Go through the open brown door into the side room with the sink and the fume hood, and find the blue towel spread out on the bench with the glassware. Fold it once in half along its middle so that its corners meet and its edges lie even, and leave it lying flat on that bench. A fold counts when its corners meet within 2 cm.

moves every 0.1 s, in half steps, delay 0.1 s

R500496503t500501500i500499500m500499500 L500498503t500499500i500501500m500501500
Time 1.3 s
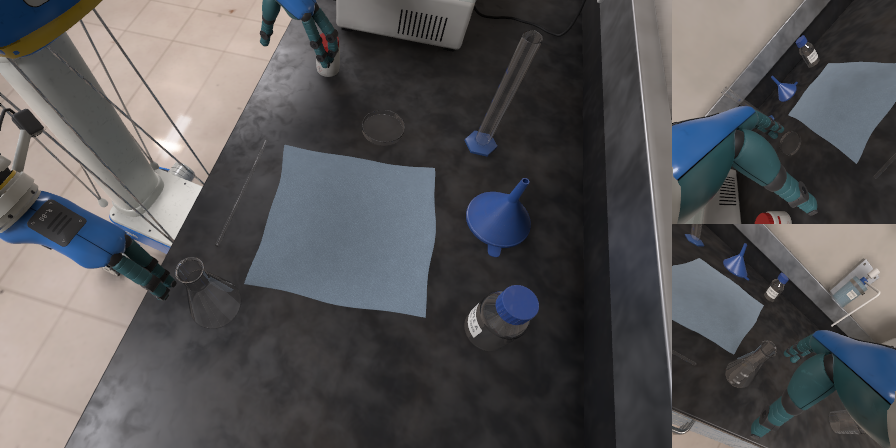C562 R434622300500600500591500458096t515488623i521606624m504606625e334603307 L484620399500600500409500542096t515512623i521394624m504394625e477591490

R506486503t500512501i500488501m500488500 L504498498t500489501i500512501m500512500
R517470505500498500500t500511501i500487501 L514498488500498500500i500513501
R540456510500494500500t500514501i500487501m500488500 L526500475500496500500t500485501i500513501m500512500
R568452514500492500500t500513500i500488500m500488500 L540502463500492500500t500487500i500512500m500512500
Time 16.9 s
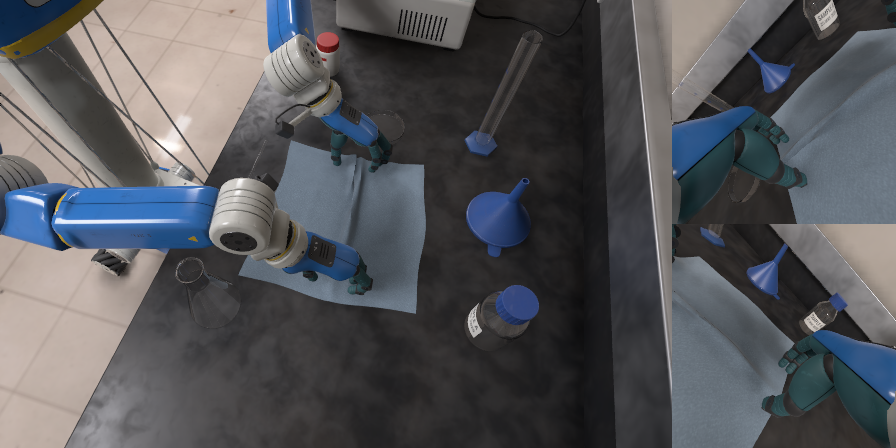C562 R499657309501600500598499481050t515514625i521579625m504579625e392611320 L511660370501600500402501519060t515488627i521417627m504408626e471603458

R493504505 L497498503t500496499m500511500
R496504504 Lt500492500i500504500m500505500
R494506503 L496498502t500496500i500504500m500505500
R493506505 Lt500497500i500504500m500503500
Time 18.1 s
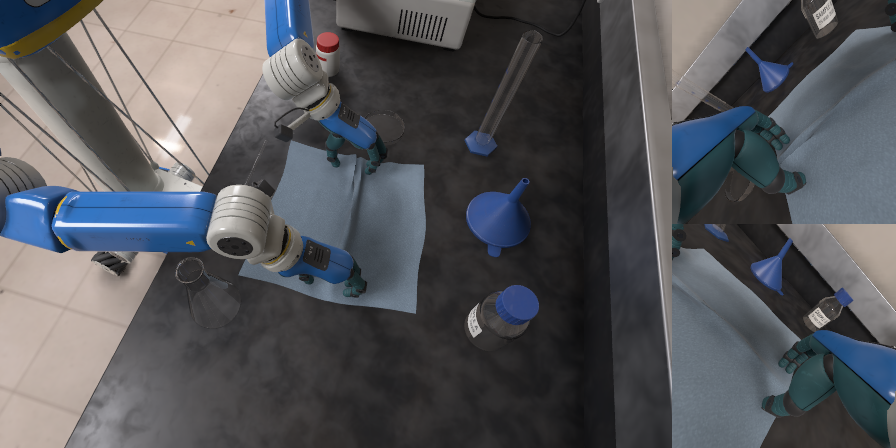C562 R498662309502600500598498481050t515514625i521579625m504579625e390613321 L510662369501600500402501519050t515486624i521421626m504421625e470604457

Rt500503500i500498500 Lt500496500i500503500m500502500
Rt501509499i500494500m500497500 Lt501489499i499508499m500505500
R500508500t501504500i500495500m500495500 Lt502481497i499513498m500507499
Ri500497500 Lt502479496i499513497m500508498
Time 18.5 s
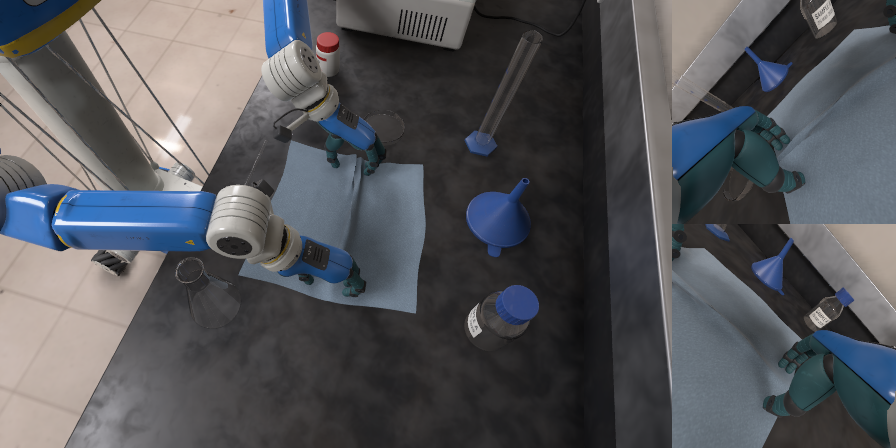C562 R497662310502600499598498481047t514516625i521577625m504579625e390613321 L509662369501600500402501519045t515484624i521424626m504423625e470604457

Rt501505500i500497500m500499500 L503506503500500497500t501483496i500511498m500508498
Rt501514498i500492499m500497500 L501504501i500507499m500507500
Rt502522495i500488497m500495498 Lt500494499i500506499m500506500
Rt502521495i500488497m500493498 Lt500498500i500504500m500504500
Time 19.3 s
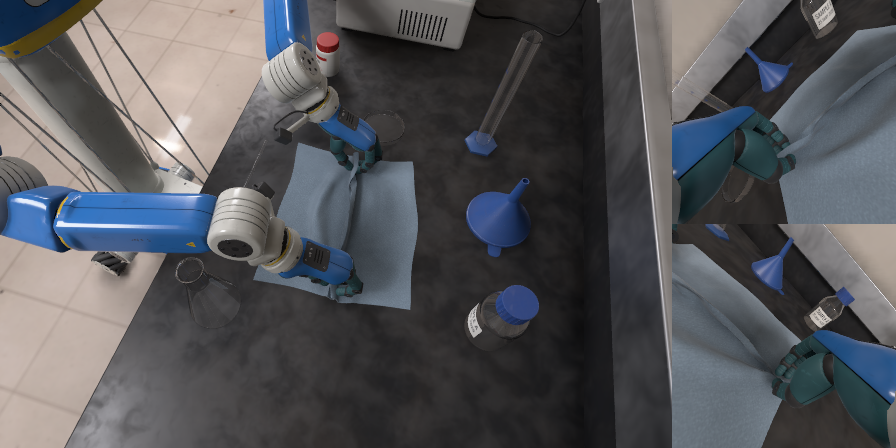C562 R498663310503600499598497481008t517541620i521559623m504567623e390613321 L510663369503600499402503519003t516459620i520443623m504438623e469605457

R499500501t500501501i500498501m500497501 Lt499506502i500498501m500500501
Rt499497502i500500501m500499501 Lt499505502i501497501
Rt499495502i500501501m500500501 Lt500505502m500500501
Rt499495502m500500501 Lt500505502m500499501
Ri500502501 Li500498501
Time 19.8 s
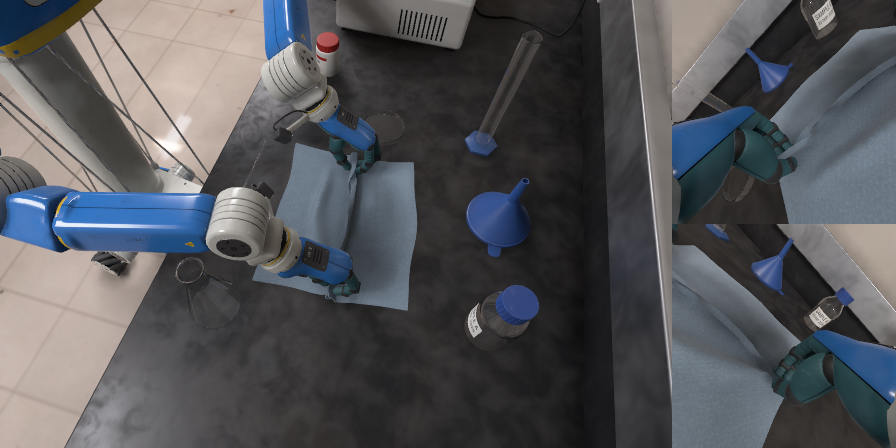C562 R498663310503600499598497481005t516540621i521557623m504563624e390613321 L510662369503600499402503519008t516463622i521441624m504439624e469605457

Rt500495502i500503501m500500501 Lt500505502i500498501
Rt499494503i500503502m500498502 Li500497501m500498501
R499502501t500501500i500500501m500500501 Lt500497500i500502500m500501500
R499502501t501509497i500493498m500497499 L500502503t501489497i499507498m500504499
Rt501513496i499490497m500496498 Lt501485495i499510497m500506498
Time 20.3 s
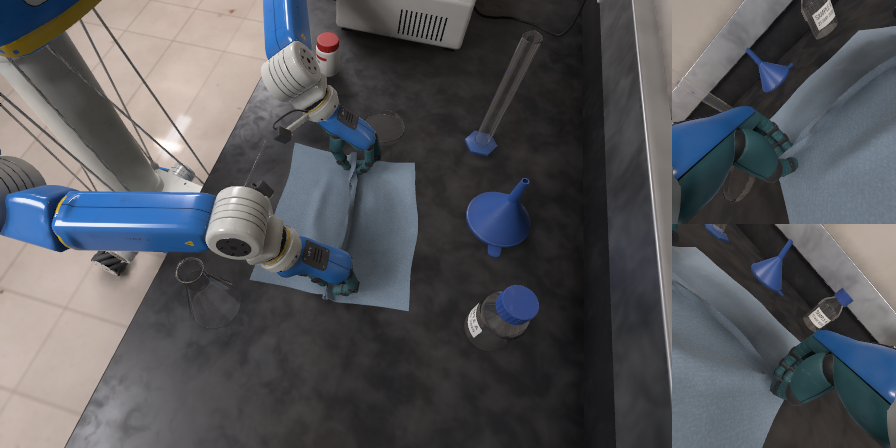C562 R498662310503600499598497481008t516538623i521559625m504562625e390613321 L510662369502600499402502519009t516463623i521440625m504439625e470605457

Rt501511496 L500502503t501487495i499509497m500506498
R499500501t501510496i499493497m500497499 Lt501490496
R497498500t501511496i500492497m500497499 L499498504i500508497
Lt501489496m500503499
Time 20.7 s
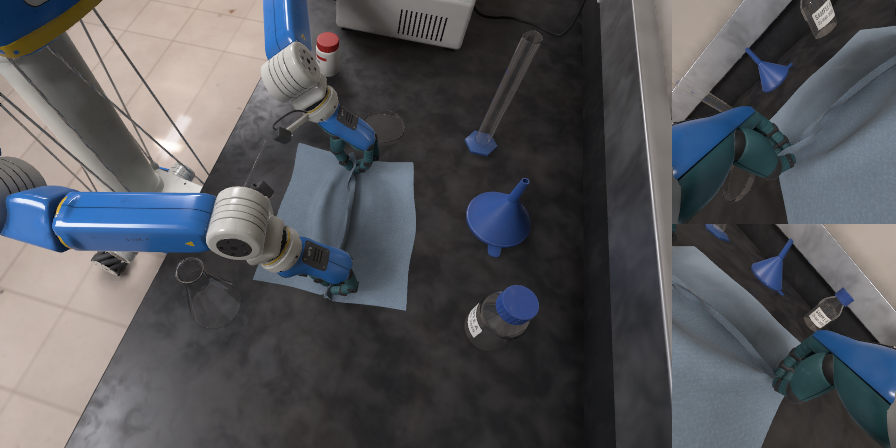C562 R498663310503600500598497481000t516543621i520556624m504558623e390613321 L510663369502600499402502519000t516458622i520443624m504443623e469605457

R499496501 L500498503
Rt501511496i499491497m500498500 L500496503
R499496501 Li499509497
R499494501i499490496m500497499 L500494503m501503499
Rt501512495 L499494501t501489495
R499488501i500489496 L499488501t501488495
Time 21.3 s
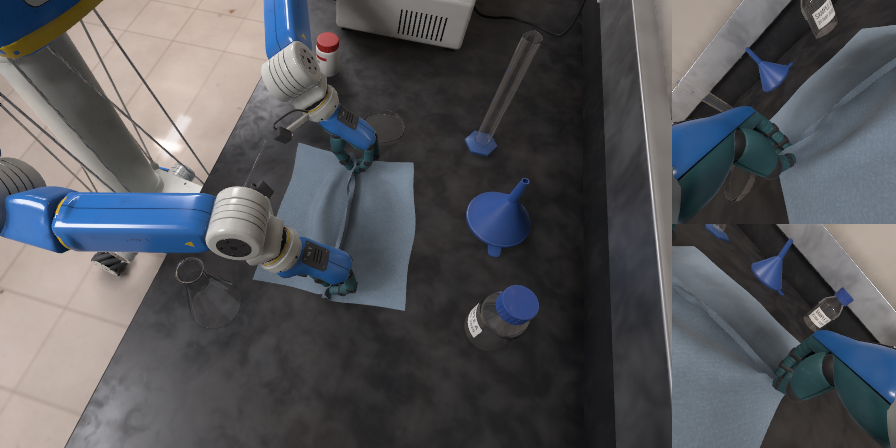C562 R498662309502600500598497481000t516544622i520556624m504557624e390613321 L510662369502600500402502519000t516457622i520443624m504444623e470605457

R499482501 L499482501
R500472503 L499472501m500503499
R500468503 L499470501
L499476501i500510497
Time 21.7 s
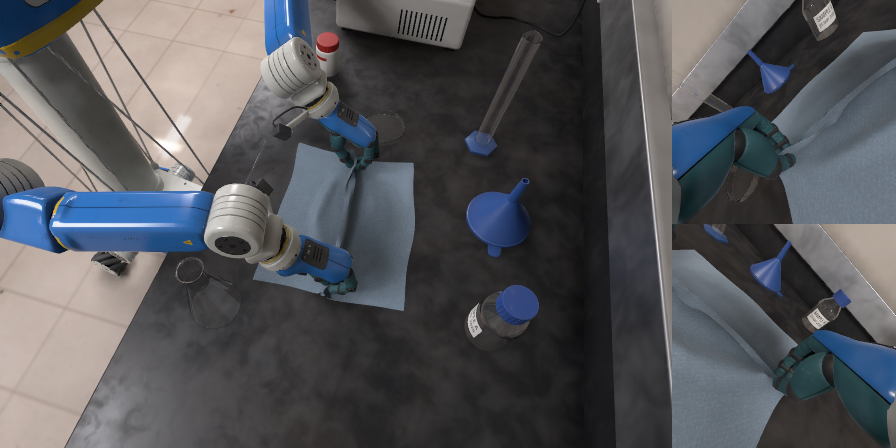C562 R498660309502600500598498481000t516544622i521556624m504556623e390613320 L510660369502600500402502519000t516458622i520443624m505444624e470604458

R497488503 Lm500504499
hold
Lt501487495
Li500510496
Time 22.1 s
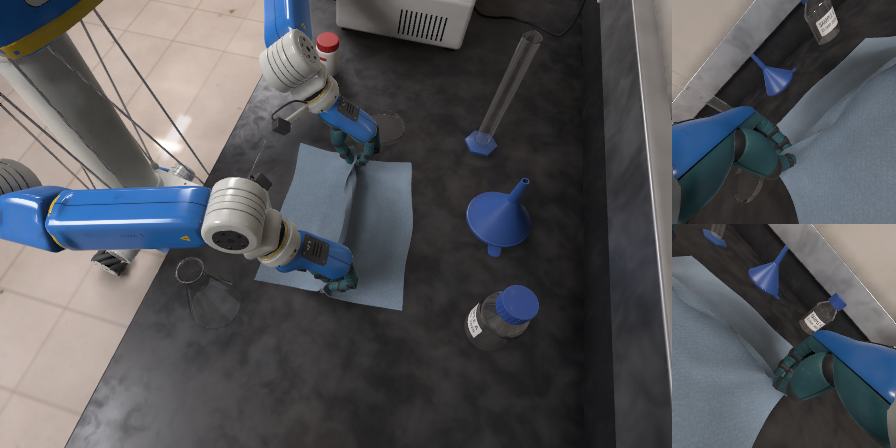C562 R498657309503600500598497481000t516544622i521556624m504556623e390612320 L510657369502600500402502519000t516458622i521444625m504445624e471603458

R500492503 L499494504m500504498
R500482503499500499500 L499484504500500497500t501486495
R501468501498500496500 L502470504498500496500
R504452501500500494500 L506452503500500494500
R513438501498500493500 L514438499498500493500i499511496e516472501
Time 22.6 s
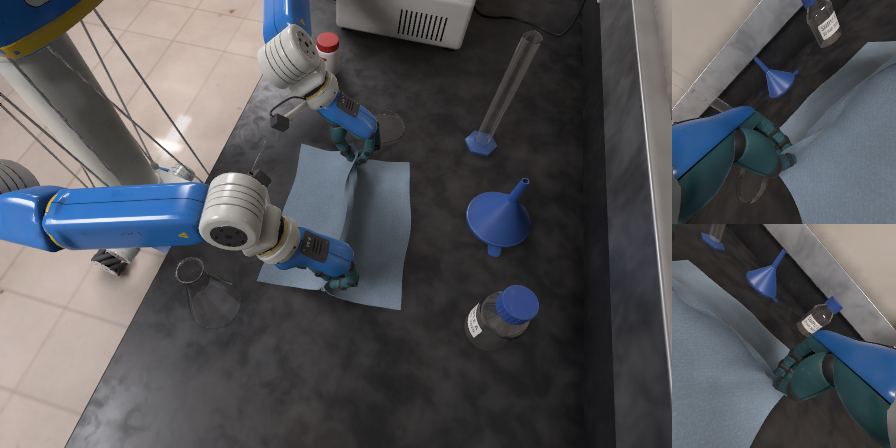C562 R498654309504600499598496481000t516544622i521556624m504556623e389611319 L510654369504600499402504519000t517458623i522443625m504445624e471602458

R527424500498500490500 L527424498498500490500e520462496
R541418497498500490500 L541420497498500490500e520458494
R554418495498500490500 L554420495498500490500m500505498e517458491
R563426493498500490500 L563428493498500490500e512460487
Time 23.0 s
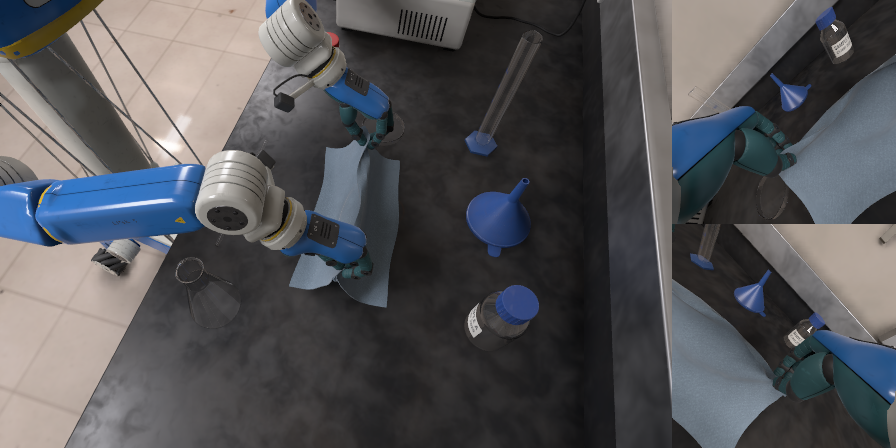C562 R504641309510600498598490481000t516544622i521556624m504556623e392608318 L516641368510600499402510519000t517458623i522443625m504445624e474596458

R570438492497500489500 L570438492497500489500e511462480
R575448493497500489500 L575448490497500489500t501486494
R569464493497500489500 L570464492497500489500
R561476493498500490500 L561476493498500490500
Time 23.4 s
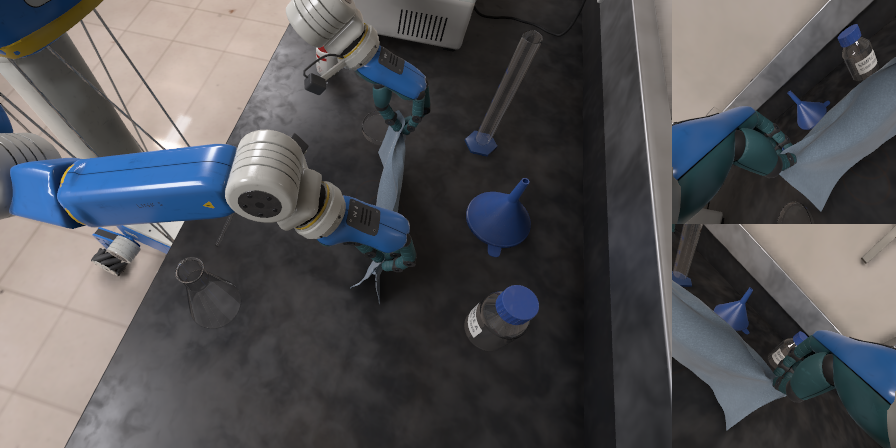C562 R518630307516599497597484481000t516544622i521556624m504556623e403600320 L530630366516599497403516519000t517458623i522443625m504445624e477589455

R546486494498500493500 L546486494
R532490495 L532490495498500496500
R515494498 L515494498
hold
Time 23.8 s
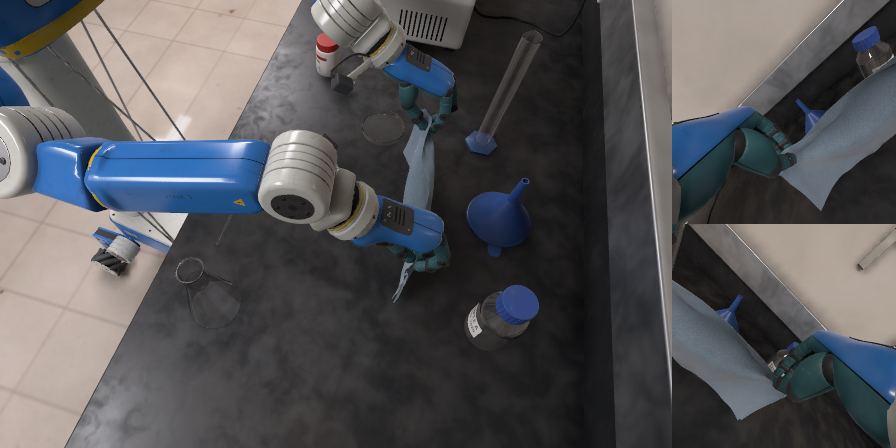C562 R527628305520598497596480482000t516544622i521556624m504556623e412594325 L539628365520598496404520519000t517457623i522443625m504445624e476586451

R497496503499500499500
hold
hold
R494512503 L494514503
